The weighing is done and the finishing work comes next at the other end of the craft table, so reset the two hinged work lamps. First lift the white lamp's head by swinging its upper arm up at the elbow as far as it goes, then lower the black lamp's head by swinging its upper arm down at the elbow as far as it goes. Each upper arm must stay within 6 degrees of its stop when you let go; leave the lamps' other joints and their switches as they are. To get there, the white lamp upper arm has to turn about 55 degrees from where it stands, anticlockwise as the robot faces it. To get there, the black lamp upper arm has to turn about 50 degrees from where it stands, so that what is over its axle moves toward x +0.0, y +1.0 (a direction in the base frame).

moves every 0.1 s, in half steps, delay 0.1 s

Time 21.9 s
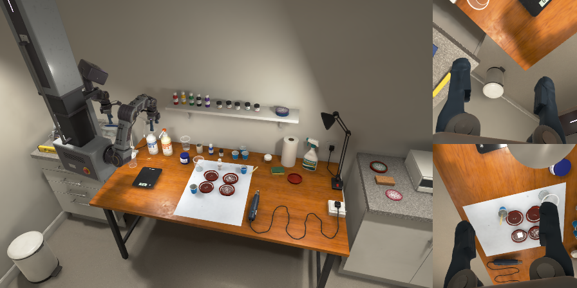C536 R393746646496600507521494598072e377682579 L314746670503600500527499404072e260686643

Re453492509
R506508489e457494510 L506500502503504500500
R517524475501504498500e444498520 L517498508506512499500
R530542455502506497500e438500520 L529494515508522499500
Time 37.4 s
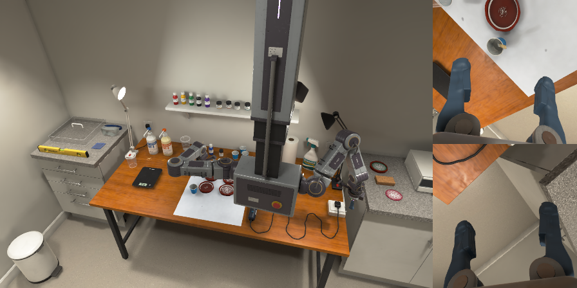C536 R688802522526594522555467577072e657694519 L475804597495594535521535409072e450741534

B506448503
B505451503
B505454503
B504457502
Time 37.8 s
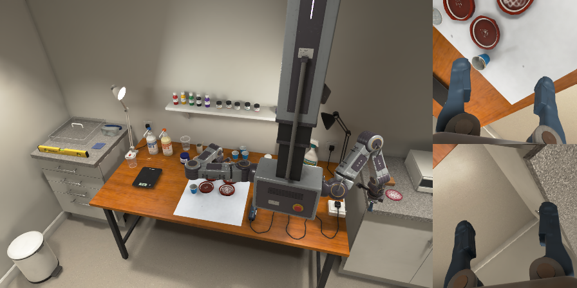C536 R710802518526594522554467577072e678694515 L496804591494594535522535409072e471741528

B504460502
B504464502
B504467502
B503471501
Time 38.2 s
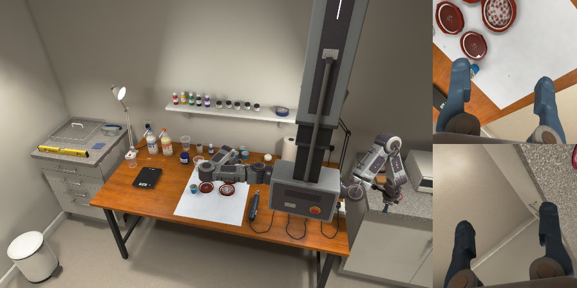C536 R727802515526594522554467578072e694694512 L513805587494594535522535409072e487741524

B502474501
B502478501
B502481501
B502485501
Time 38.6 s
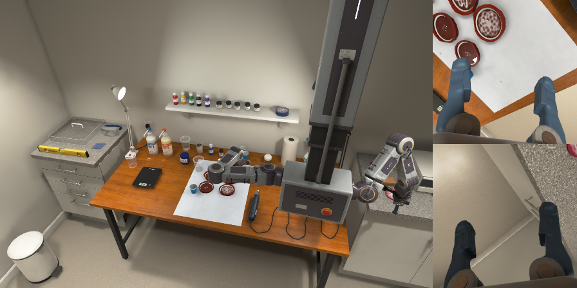C536 R737802513526594522554467578072e704694510 L523805584494594535523535409072e497741521

B501489501
B501493501
hold
hold
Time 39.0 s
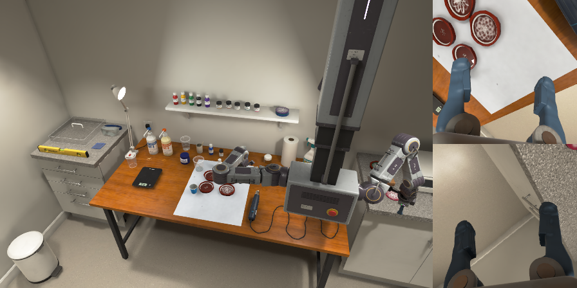C536 R741802512526594522553467578072e707694509 L527805583494594535523535409072e500741520

hold
hold
hold
R499500501
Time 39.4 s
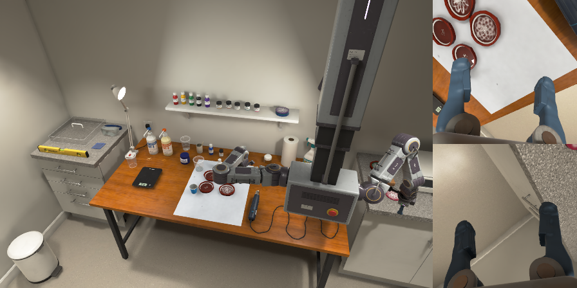C536 R741802512526594522553467578072e707694509 L527804583494594535523535409072e500741520

R493504516504498504500
R477510545513494510500
R455514591525486517500e521508484
R428510637540480525500e531514474
